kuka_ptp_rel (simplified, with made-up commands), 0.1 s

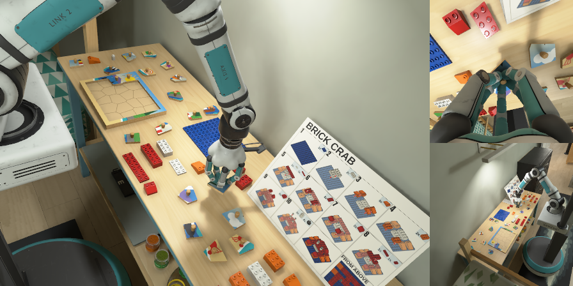R joints 18 44 108 0 28 147, 538 -152 71, 0 0 -100, -96 -26 0, 8, tips 0 -10 147, 13 -4 146, 8 12 146, -6 10 146, -9 -2 147. Torso joints 715. Base. Camera 66 -612 792, 50 55 -67, 82 -55 16

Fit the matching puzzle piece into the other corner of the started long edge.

PTP_REL {A1 -2.05, A2 -1.56, A3 1.43, A4 0.00, A5 0.13, A6 -0.78}
GRIP(0.0)
